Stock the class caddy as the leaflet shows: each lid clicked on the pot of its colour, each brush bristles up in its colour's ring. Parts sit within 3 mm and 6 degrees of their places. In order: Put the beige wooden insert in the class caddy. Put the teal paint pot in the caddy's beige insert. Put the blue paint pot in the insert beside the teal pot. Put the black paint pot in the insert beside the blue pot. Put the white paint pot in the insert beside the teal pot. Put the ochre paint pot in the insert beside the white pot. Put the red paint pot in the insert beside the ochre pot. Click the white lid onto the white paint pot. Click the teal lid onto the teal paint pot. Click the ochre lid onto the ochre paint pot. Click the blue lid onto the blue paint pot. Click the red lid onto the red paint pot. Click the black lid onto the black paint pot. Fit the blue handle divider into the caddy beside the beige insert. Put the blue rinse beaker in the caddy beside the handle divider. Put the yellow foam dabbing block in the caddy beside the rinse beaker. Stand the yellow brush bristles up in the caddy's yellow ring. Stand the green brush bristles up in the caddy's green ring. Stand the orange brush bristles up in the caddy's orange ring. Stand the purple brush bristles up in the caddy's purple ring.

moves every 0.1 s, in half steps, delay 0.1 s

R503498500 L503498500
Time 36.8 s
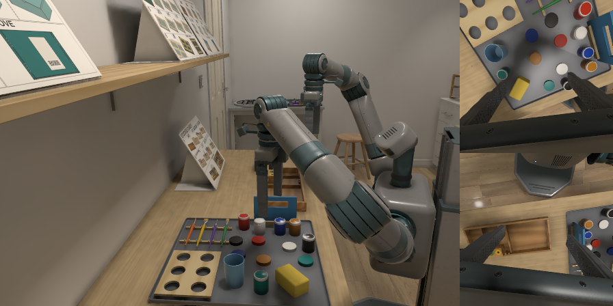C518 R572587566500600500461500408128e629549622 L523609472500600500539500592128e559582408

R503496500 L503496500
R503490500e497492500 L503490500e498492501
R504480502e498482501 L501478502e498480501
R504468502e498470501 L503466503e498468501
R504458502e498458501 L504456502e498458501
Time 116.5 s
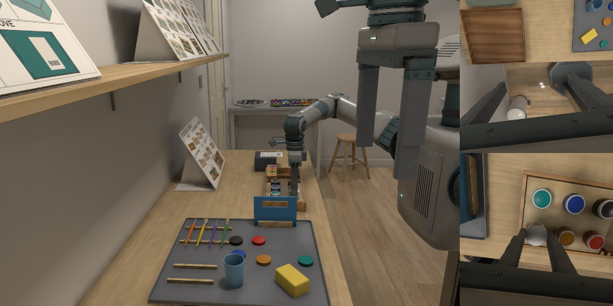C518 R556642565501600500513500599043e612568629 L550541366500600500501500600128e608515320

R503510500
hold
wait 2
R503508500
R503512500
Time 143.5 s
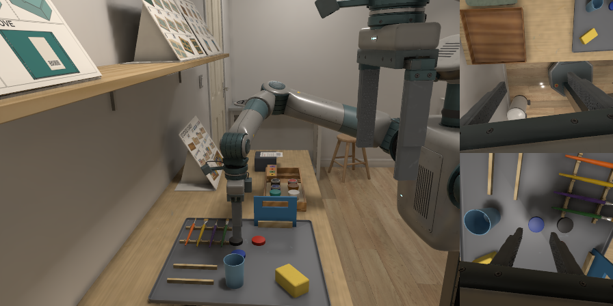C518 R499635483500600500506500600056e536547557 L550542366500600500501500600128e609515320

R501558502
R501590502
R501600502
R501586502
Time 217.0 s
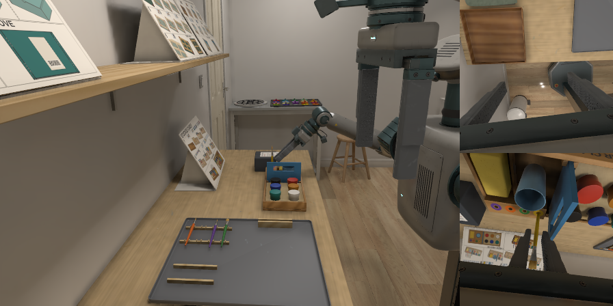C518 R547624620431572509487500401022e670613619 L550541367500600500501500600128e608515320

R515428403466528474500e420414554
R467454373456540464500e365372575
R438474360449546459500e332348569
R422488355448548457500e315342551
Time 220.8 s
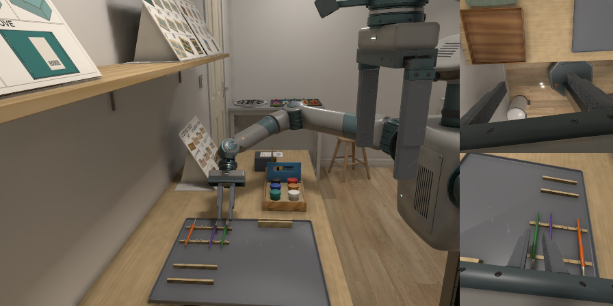C518 R489643514493571430401500510025e564573605 L550541366500600500501500600128e608515320

R500552503
R501544502e492522493
R501532502e492514493
R503518500e493504495
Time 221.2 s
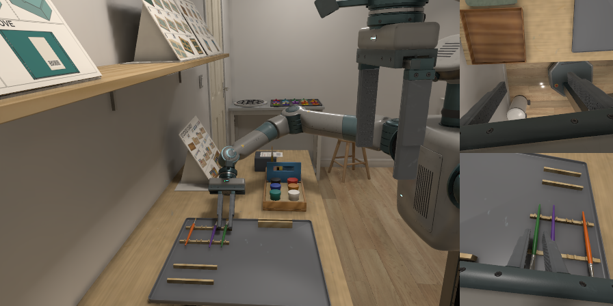C518 R488651515493571430401500510025e563578605 L550541366500600500501500600128e608515320

hold
hold
hold
hold
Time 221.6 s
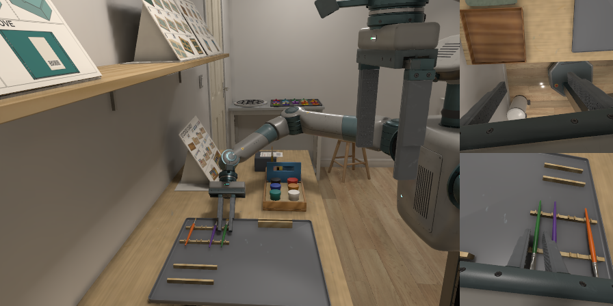C518 R488654515493571430401500510025e563578605 L550541366500600500501500600128e608515320

R503498500500500500475
hold
hold
hold
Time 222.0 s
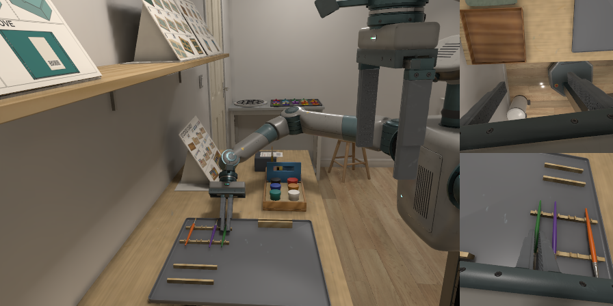C518 R489654515493571430401500510008e563578605 L550541366500600500501500600128e608515320

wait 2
R500470500
R501438502
R504394505
R510364510504498502500
R518344519508494504500e526420513
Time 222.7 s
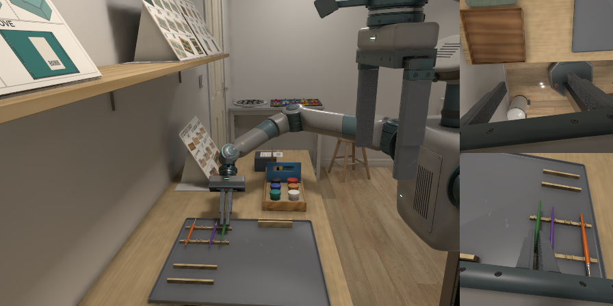C518 R488646515492571430401500511008e564574606 L550541366500600500501500600128e608515320

R525336531512492506500e531414513
R536340548518486509500e541412516
R547350565526482513500
R563368588534478516500
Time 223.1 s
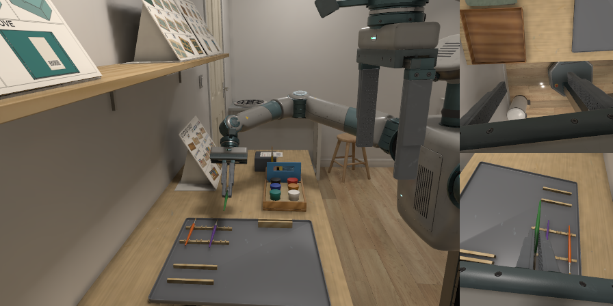C518 R492620520492575434400496507008e570561608 L550541366500600500501500600128e608515320

R577390605542472520500
R589418626548468525500
R597444640554464529500e592472541
R602470649558464528500e602492547
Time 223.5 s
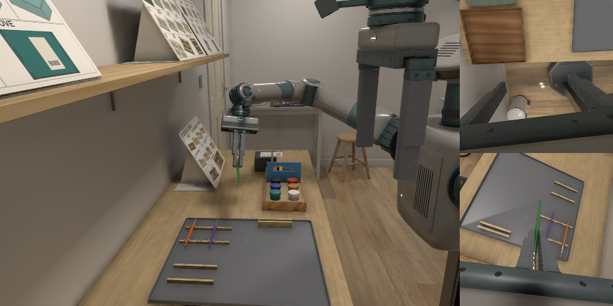C518 R503600536491586450402484490008e582550614 L550541366500600500501500600128e608515320

R603486653559462529500e604512547
R603498653562462529500e611534549
R601500655562462529500e616552548
R601500655562462529500e618570544
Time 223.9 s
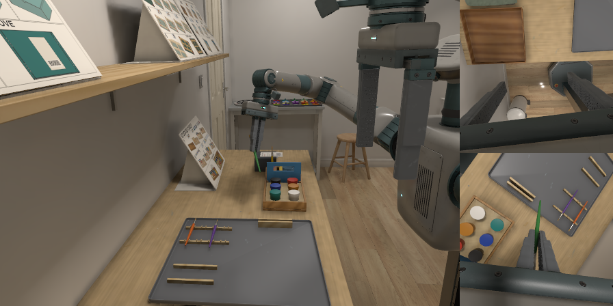C518 R519596561482596477411474463008e600552623 L550541366500600500501500600128e608515320

R601498655562462529500
R600498653562462529500
R600496653562462529500
R597498653562462529500
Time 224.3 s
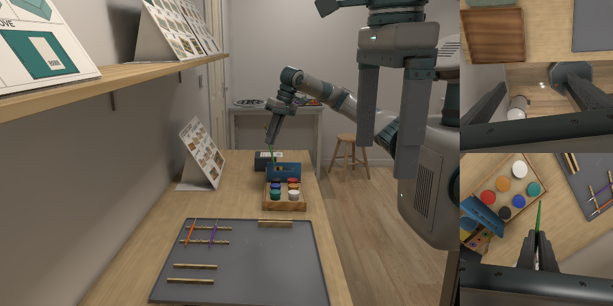C518 R535596586466594504427476437008e621566630 L550541367500600500501500600128e608515320

R590500653562464529500e636668491
R566514655558466528500e627666472
R529532651553470524500e614652462
R481558626538480515500e580602469
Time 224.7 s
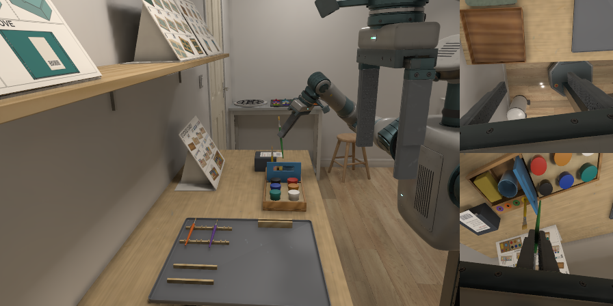C518 R549596612446581524446489417008e644592630 L550541367500600500501500600128e608515320

R446578595523488510500e542554479
R446584557e523530487
R466578528e521524488
R488552510
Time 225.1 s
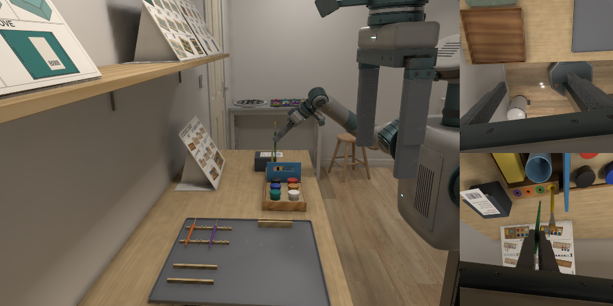C518 R543607629438572531454499411008e654605626 L550541367500600500501500600128e608515320

hold
R502508499
R502502499
hold
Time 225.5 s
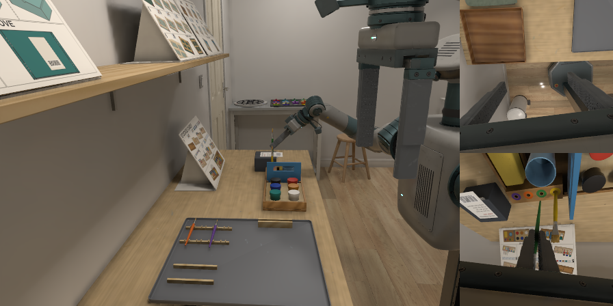C518 R542614630438572531455500411008e656607624 L550541367500600500501500600128e608515320

hold
R502516499
R502534499
R500540500
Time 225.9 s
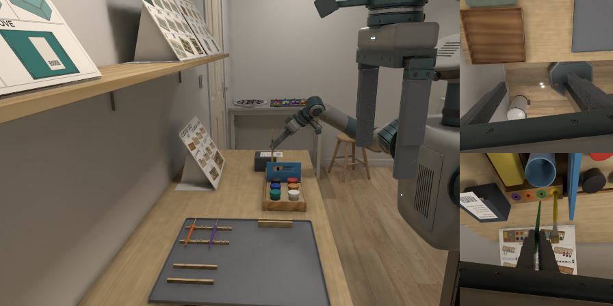C518 R542615630438572531455500411008e656608624 L550541367500600500501500600128e608515320

R502536499e509514492
R502532499e509516492
R502534499e509514492
R502540499e511516491
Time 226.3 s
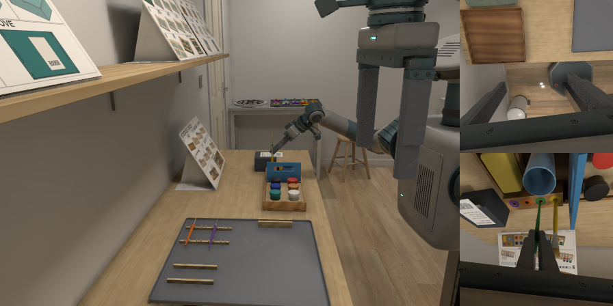C518 R542621631438572532455500411008e659610623 L550541367500600500501500600128e608515320

R502546499e512518490
R502544499e512516490
R502536499e509512492
R504522499
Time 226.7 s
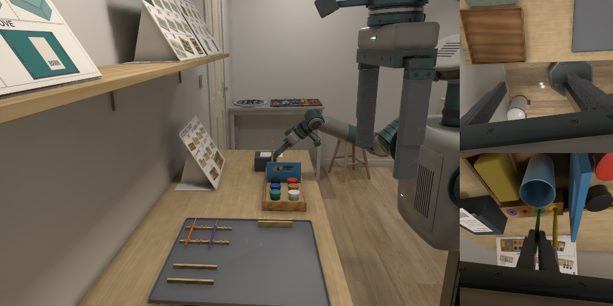C518 R541629631438572531455500411008e661613622 L550541367500600500501500600128e608515320

hold
hold
R502504499
hold
